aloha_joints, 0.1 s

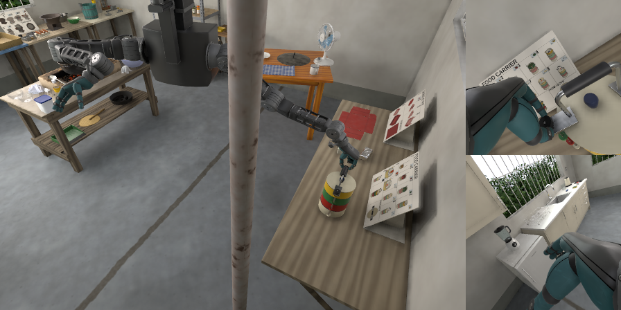R joints 98 69 -90 140 -141 103 -11, 503 -286 648, 81 17 -55, 13 -98 -12, 96, tips 15 -12 123, 21 106 124, 4 106 125, -13 107 122. L joints -19 38 64 57 25 -48 14, 119 901 236, 1 1 -100, -19 -98 -1, 12, tips 15 -27 124, 16 -63 126, 7 -45 70, -10 -42 62. Torso joints 604. Base. Camera 1248 593 1219, -72 -19 -66, -25 97 -1
[-0.333, 0.655, 1.122, 1.001, 0.439, -0.837, 0.241, 0.12, 0.015, -0.027, 0.124, 0.016, -0.063, 0.126, 0.007, -0.045, 0.070, -0.010, -0.042, 0.062, 1.710, 1.205, -1.574, 2.451, -2.463, 1.795, -0.192, 1.00, 0.015, -0.012, 0.123, 0.021, 0.106, 0.124, 0.004, 0.106, 0.125, -0.013, 0.107, 0.122, 0.604, 0.000, 0.000, 0.000]

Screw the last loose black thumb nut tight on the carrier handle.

[-0.334, 0.655, 1.122, 1.001, 0.440, -0.838, 0.241, 0.00, 0.013, -0.037, 0.122, 0.019, -0.052, 0.123, 0.007, -0.045, 0.069, -0.010, -0.042, 0.062, 1.710, 1.205, -1.573, 2.451, -2.463, 1.795, -0.192, 1.00, 0.015, -0.012, 0.123, 0.021, 0.106, 0.124, 0.004, 0.106, 0.125, -0.013, 0.107, 0.122, 0.604, 0.000, 0.000, 0.000]
